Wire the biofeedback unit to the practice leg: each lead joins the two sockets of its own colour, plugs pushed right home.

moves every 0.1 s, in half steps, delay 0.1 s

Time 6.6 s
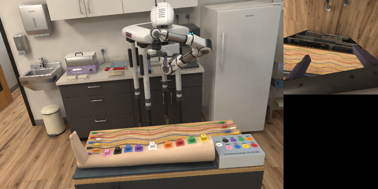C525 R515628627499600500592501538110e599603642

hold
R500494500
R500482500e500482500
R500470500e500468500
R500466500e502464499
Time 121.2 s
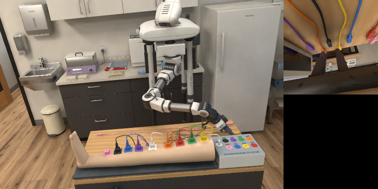C525 R613708535567574500500500600025e498669584

R500510500e501510497
R498520501e500516500
R498524501e499516503
R498518501e500510504
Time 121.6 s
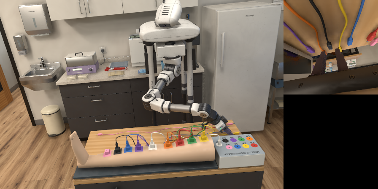C525 R613710535567574500499500600025e498670584

R500518500
R500516500
R500510500
R500504500
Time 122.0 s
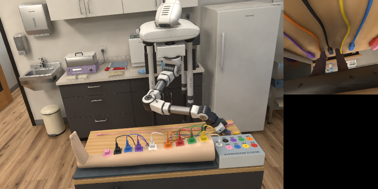C525 R612714535567574500500500600025e498672585

hold
R500500500500500500475
hold
hold
hold
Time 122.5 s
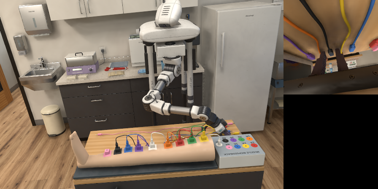C525 R612714535567574500500500600021e498673585

hold
hold
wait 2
R500480500497496504500
R500454500493492508500
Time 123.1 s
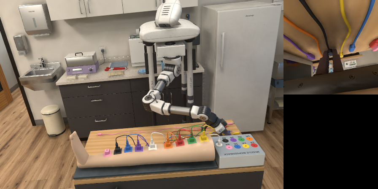C525 R612714535567574500500500600011e498673585

R499424498485486514500
R496410495479480521500
R489412487472470529500
R483426479466464535500
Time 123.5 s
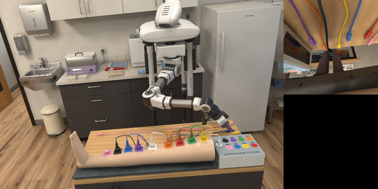C525 R612701534559580499490509599011e499660581

R477444471462462536500
R475458468460462537500
R475466468461462539500
R475470468461462539500
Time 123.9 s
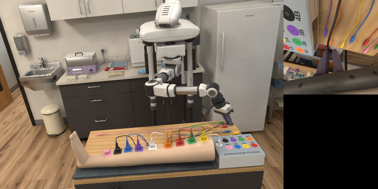C525 R608688529539592489460527588011e505642576

R473470467460462537500
R472470465462462536500
R473470467463462538500
R475472468461462539500
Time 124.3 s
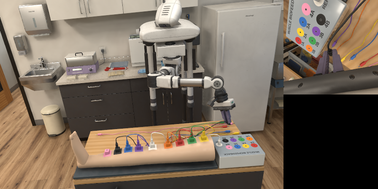C525 R603682523521594474434533567011e509629576

R475472468460462537500
R474472466460462537500
R473476462462462536500
R474484461462462536500
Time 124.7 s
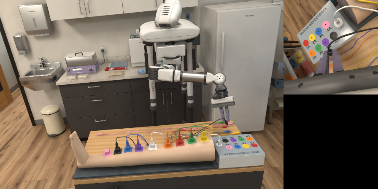C525 R597675515504586449409524533011e510619578

R478502455465464533500
R483520452469470528500
R491540458479480521500
R498554468488488512500
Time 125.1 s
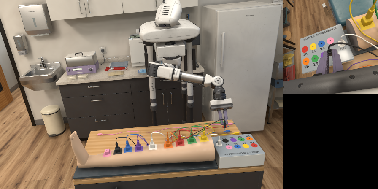C525 R592675506500572430400505505011e509616579

R502550481
R500538491
R500518500497500499500
hold
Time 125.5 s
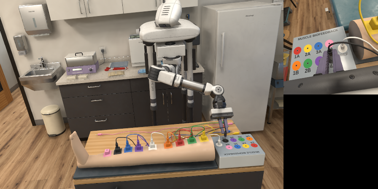C525 R592684501500568427400499500011e511621577

R501500502500500500500
R500500500
hold
hold
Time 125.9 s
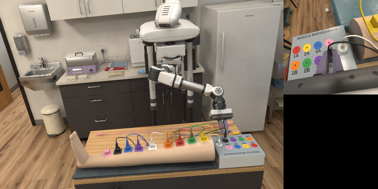C525 R592685502500568426400500500011e511622577

R504506503
R510512506
R510516506498500501500
R504518503
R500520500500500500500
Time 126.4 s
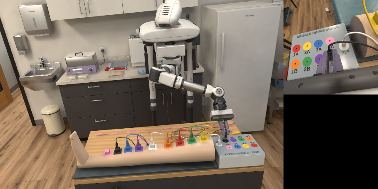C525 R594687502500567426400499500011e512623576

R499522498502500499500
R499522498
hold
hold
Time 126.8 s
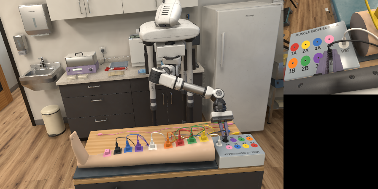C525 R593690503500567426400500500011e512625576

hold
R500520496503500501500
R500532496504500500500
R499542494506500499500
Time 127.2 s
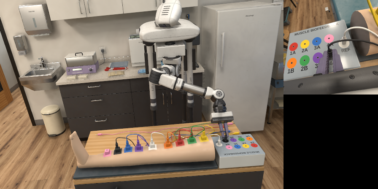C525 R593691503500567426400499500011e512625575

R499546494
R499548494509500500500
R499544494
R500530496509500500500
